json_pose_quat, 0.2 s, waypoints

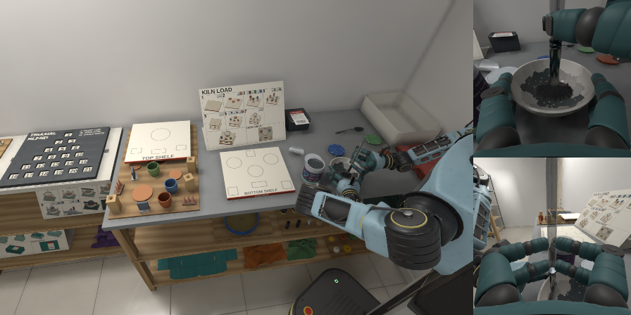R 374 -170 153, 62 78 2, 78 -62 0, 4, tips 19 -10 108, 19 10 108, -19 10 108, -19 -10 108. L 374 -194 51, 61 -77 -21, -79 -62 0, 112, tips 19 66 131, 19 -67 131, -19 -66 131, -19 66 131. Base. Camera 102 667 918, 53 -45 -72, -63 -78 2
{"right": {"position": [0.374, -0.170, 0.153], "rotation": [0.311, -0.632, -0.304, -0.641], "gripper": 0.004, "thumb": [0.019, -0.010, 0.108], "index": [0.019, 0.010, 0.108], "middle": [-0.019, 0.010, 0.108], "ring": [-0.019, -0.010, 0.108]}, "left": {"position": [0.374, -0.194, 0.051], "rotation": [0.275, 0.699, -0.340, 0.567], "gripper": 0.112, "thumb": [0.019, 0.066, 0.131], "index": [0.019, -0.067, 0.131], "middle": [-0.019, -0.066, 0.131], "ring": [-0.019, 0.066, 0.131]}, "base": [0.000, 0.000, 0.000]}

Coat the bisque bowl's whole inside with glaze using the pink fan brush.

{"right": {"position": [0.362, -0.177, 0.144], "rotation": [0.312, -0.633, -0.305, -0.640], "gripper": 0.000, "thumb": [0.019, -0.005, 0.105], "index": [0.019, 0.002, 0.102], "middle": [-0.019, 0.002, 0.103], "ring": [-0.019, -0.002, 0.103]}, "left": {"position": [0.374, -0.194, 0.049], "rotation": [0.275, 0.700, -0.339, 0.565], "thumb": [0.017, 0.066, 0.130], "index": [0.019, -0.065, 0.132], "middle": [-0.019, -0.067, 0.131], "ring": [-0.019, 0.067, 0.131]}}
